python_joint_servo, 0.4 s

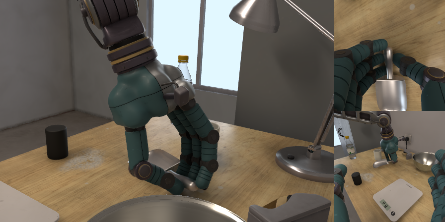R joints 39 48 3 121 92 68 -91, 670 -174 260, 65 76 -7, 76 -65 -3, 202, tips 0 -119 232, 37 116 235, 0 116 235, -37 116 235. L joints 20 89 59 52 71 -66 -75, 1005 181 39, 35 18 -92, -36 -88 -31, 16, tips 0 21 231, 37 -16 233, 0 -23 235, -37 -17 233. Torso joints 258. Camera 1271 -297 340, -52 80 -29, 83 55 3
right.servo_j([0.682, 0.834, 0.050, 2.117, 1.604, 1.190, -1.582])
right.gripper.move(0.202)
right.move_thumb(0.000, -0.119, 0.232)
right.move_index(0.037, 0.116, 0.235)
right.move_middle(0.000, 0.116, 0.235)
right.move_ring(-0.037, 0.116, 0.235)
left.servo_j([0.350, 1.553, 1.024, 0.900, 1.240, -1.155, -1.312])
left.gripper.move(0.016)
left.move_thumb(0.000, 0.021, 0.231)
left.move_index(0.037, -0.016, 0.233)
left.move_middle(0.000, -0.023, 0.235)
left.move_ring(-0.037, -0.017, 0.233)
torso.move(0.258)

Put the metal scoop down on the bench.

right.servo_j([0.682, 0.835, 0.050, 2.115, 1.603, 1.190, -1.581])
left.servo_j([0.354, 1.553, 1.019, 0.908, 1.232, -1.150, -1.301])
left.gripper.move(0.002)
left.move_thumb(0.000, -0.002, 0.221)
left.move_index(0.037, -0.008, 0.229)
left.move_middle(0.000, -0.002, 0.226)
left.move_ring(-0.037, -0.006, 0.229)
